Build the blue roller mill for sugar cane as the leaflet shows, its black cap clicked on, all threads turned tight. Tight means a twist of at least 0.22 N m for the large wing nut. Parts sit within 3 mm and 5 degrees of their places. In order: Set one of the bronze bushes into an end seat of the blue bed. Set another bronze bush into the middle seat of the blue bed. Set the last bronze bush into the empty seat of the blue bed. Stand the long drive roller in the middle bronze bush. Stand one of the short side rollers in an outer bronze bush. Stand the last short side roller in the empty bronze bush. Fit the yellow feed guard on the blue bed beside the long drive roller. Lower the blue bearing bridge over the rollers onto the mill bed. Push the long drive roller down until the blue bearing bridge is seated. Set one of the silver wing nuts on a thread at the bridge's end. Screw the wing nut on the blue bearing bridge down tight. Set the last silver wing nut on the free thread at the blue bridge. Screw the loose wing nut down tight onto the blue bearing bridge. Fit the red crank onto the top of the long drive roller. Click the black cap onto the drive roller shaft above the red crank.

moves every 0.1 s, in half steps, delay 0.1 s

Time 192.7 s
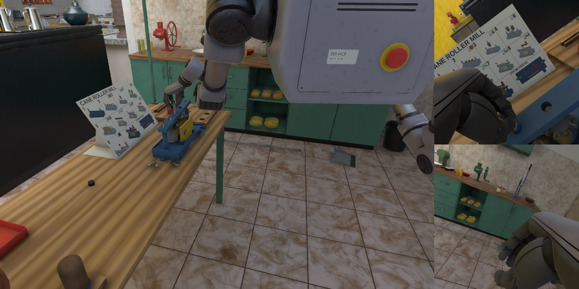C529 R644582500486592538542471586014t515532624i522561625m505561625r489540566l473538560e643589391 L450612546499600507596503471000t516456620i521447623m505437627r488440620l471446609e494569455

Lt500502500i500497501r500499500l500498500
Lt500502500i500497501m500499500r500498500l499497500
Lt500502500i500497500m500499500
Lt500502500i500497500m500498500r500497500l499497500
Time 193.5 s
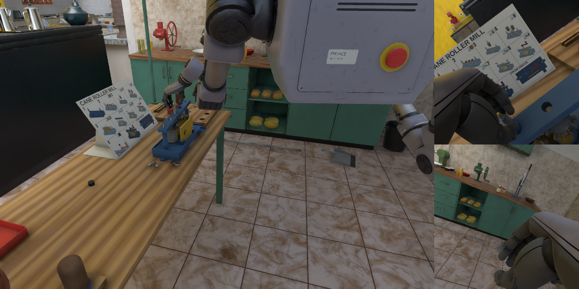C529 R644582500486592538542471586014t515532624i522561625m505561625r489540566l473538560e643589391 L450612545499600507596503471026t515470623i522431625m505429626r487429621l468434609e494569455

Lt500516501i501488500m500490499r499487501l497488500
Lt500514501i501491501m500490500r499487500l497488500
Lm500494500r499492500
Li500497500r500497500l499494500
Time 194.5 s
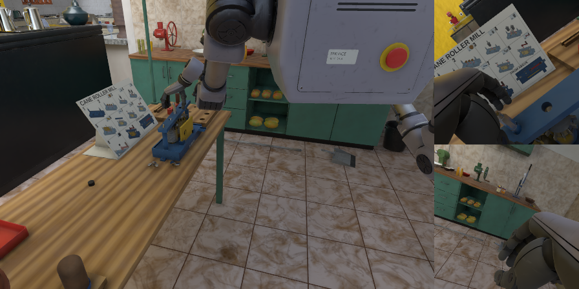C529 R644582500486592538542471586014t515532624i522561625m505561625r489540566l473538560e643589391 L450612545499600506596503472058t515490625i524417625m505417625r486416622l464416610e493569456

L498486496494494484500
L496480500495496485500
L499482502498498489500
hold
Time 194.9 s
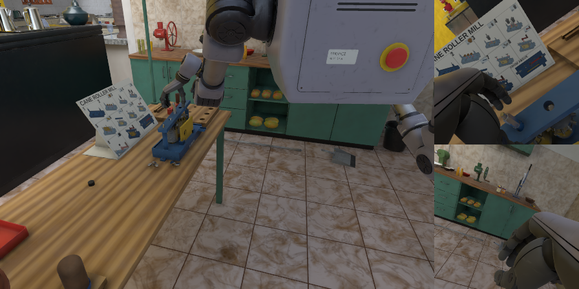C529 R644582500486592538542471586014t515532624i522561625m505561625r489540566l473538560e643589391 L450609545509600503596492475058t515490625i524417625m505417625r486416622l464416610e491566458

hold
hold
hold
hold
hold
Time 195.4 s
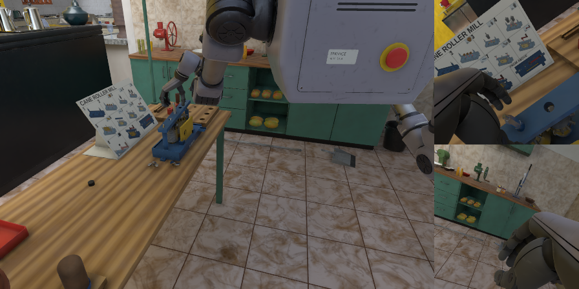C529 R644582500486592538542471586014t515532624i522561625m505561625r489540566l473538560e643589391 L450608545510599502596491475058t515490625i524417625m505417625r486416622l464416610e491566458

L502502497
hold
hold
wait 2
B508498500
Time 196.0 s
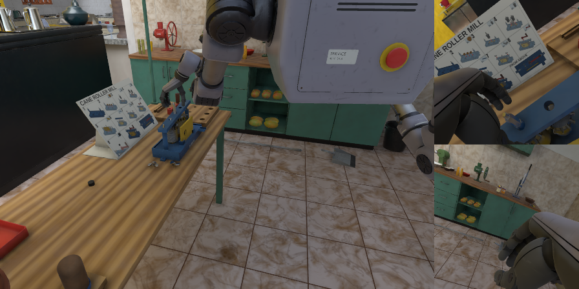C529 R644582500486592538542471586014t515532624i522561625m505561625r489540566l473538560e643589391 L450609544510599503596491475058t515490625i524417625m505417625r486416622l464416610e491566458

B523495500
L501498506 B539492500
B548491501
B547491501
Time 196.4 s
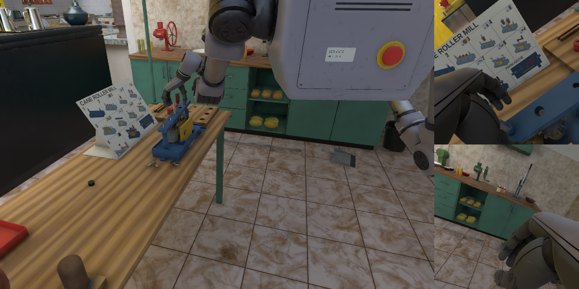C529 R647582511486592538542471586014t515532624i522561625m505561625r489540566l473538560e646589405 L452609555510599503596491475058t515490625i524417625m505417625r486416622l464416610e494566471

B536492501
B519496500
hold
hold
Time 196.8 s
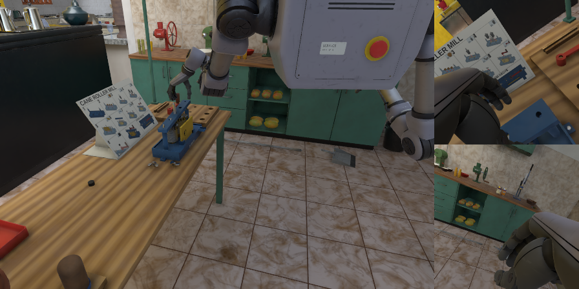C529 R649582525486592538541471586014t515532624i522561625m505561625r489540566l473538560e648589415 L455609568510599503596491475058t515490625i524417625m505417625r486416622l464416610e496566481

hold
hold
hold
hold
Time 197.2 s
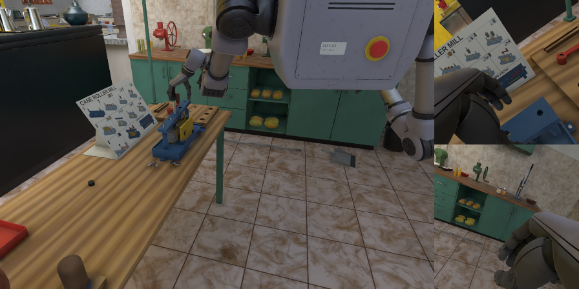C529 R649582524486592538542471586014t515532624i522561625m505561625r489540566l473538560e648589414 L454609567510599503596491475058t515490625i524417625m505417625r486416622l464416610e496566481

L501518503
L501534506500502500500
L502540504
L502534501
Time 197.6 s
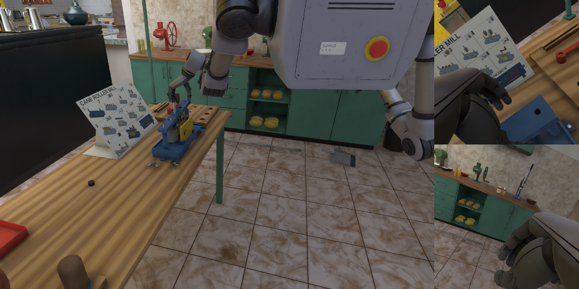C529 R649582524486592538542471586014t515532624i522561625m505561625r489540566l473538560e648589414 L455613568510599502596491474058t515490625i524417625m505417625r486416622l464416610e496566481

L500530500
L500526500
L500516500
hold
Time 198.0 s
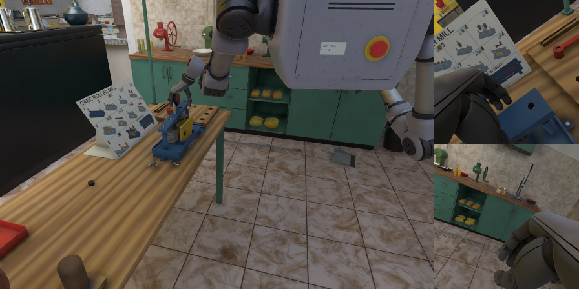C529 R649582524486592538542471586014t515532624i522561625m505561625r489540566l473538560e648589415 L455619568510599502596491474058t515490625i524417625m505417625r486416622l464416610e497566481

hold
Lt500498500i500502500m500502500r500502500l500501500
Lt500495500i499505500m500505500r500505500l501504500
Lm500505500
Lt500496500i500505500m500505500r500505500l501504500
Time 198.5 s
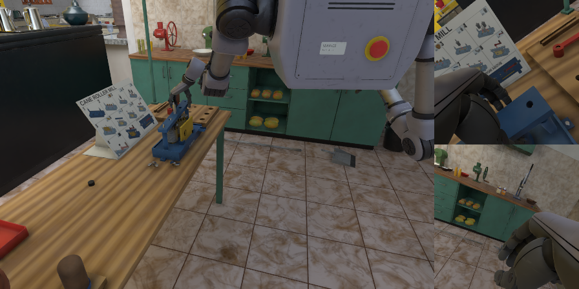C529 R649582524486592538542471586014t515532624i522561625m505561625r489540566l473538560e648589415 L455619568510599502596491474051t515486625i523421625m505421626r486420622l465420610e497566481

Lt500496500i500505500m500505500r500505500l501504500
Lt500496500i500505500m500505500r500505500l501504500
Lt500496500i500505500m500505500r500505500l501504500
Lt500496500i500499500m500501500r500505500l501504500
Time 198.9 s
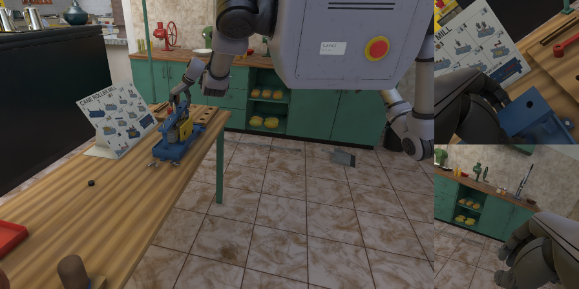C529 R649582524486592538542471586014t515532624i522561625m505561625r489540566l473538560e648589415 L455619568510599502596491474042t515483625i523426625m505425626r487425622l466424610e497566481

Lt500495499i500502500m500502499r501506500l501505500
Lt501481496i499509498m500505498r500502499l501505500
Lt503469491i499516496m500509497r500505499
Lt503466489i499517496m500510497r500506498
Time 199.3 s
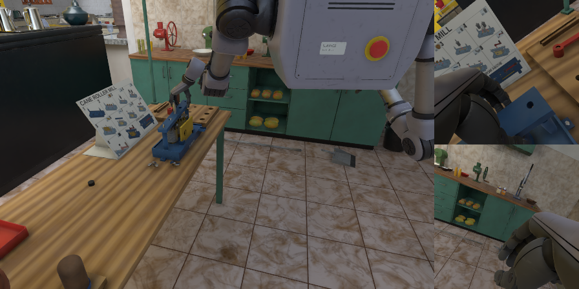C529 R649582524486592538542471586014t515532624i522561625m505561625r489540566l473538560e648589415 L455620568510599502596491474039t515480624i523427625m505426625r487426622l467430610e497566481

Lt503466489i499518496m500511497r500505499l500501500
Ll500502500
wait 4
L500496500
L500494500502500501500
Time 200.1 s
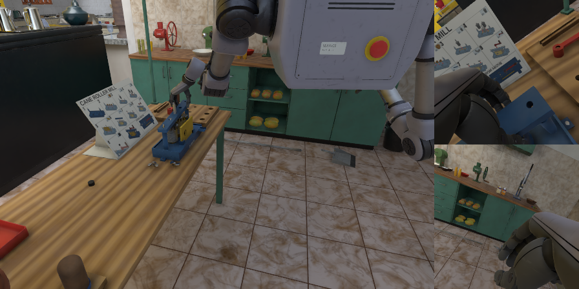C529 R649582524486592538542471586014t515532624i522561625m505561625r489540566l473538560e648589415 L455619568510599502596491474038t515480624i523427625m505426625r487426622l467432610e497566481

L503494499503502507500
L507494497504502509500
L508494498504502512500
L507492500504500509500
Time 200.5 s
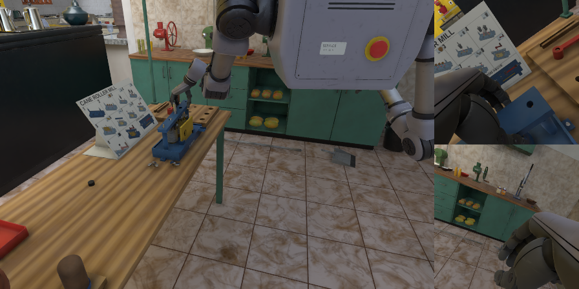C529 R649582524486592538542471586014t515532624i522561625m505561625r489540566l473538560e648589415 L456619567505600505596497473038t515479624i523426625m505426625r487426622l467432610e498569479

hold
hold
L500494500
hold
